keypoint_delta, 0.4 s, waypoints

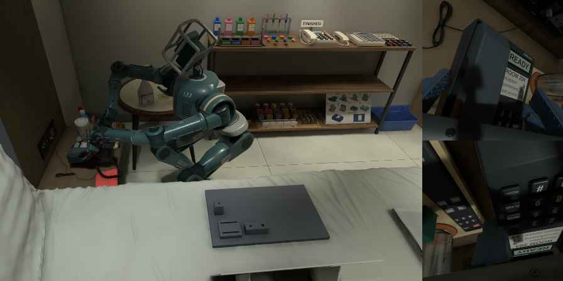R -620 1064 1424, -56 82 -7, 9 -2 -100, 0. L -624 1030 1312, -63 71 31, -12 -49 86, 110. Base. Camera 1547, 2 59 81, 100 -4 0

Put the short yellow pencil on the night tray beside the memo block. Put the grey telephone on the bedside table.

R501499494500499491501498492 L501501512505492506498499520 B500500500
